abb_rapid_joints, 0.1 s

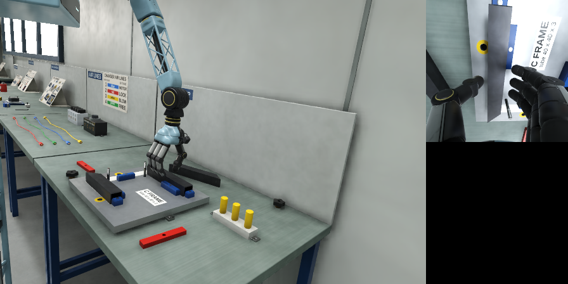R joints -59 82 -27 107 -81 -29 -72, 481 271 94, -5 -3 -100, -91 -42 6, 55, tips 0 -40 175, 30 38 178, 0 38 178, -30 38 178. Torso joints 966. Camera 277 -772 481, 34 91 -24, 94 -32 10
MoveAbsJ [-58.7,82.5,-27.1,106.6,-81.0,-28.7,-71.8], vmax, fine, tool0;
g_MoveTo 54.8;
Set_thumb [0.0,-40.2,175.4];
Set_index [30.3,37.9,177.8];
Set_middle [0.0,37.9,178.0];
Set_ring [-30.3,38.1,177.6];
Set_torso [966.3];

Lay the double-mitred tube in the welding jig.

MoveAbsJ [-59.7,80.8,-29.7,104.3,-89.7,-30.6,-65.6], vmax, fine, tool0;
g_MoveTo 57.2;
Set_thumb [0.0,-41.5,175.4];
Set_index [30.3,39.1,177.8];
Set_middle [0.0,39.1,178.0];
Set_ring [-30.3,39.7,177.6];
Set_torso [964.2];
